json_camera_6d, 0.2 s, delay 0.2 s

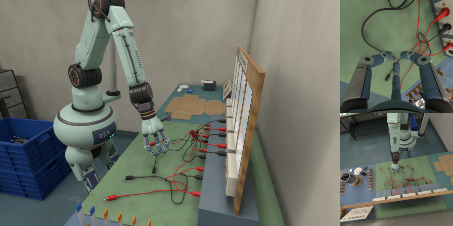R -43 157 803, 27 93 23, 10 21 -97, 22, tips 0 -19 147, 16 10 147, -17 9 146. Base. Camera 556, -1 -92 -40
{"arm": {"position": [-0.043, 0.157, 0.803], "rotation": [0.957, -0.287, 0.034, 0.098, 0.210, -0.973], "gripper": 0.022, "thumb": [0.000, -0.019, 0.147], "index": [0.016, 0.010, 0.147], "middle": [-0.017, 0.009, 0.146]}, "base": [0.000, 0.000, 0.000]}

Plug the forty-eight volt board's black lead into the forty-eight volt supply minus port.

{"arm": {"position": [-0.049, 0.163, 0.814], "rotation": [0.963, -0.212, -0.166, -0.137, 0.146, -0.980], "gripper": 0.022, "thumb": [0.000, -0.019, 0.147], "index": [0.016, 0.009, 0.147], "middle": [-0.017, 0.009, 0.147]}, "base": [0.000, 0.000, 0.000]}
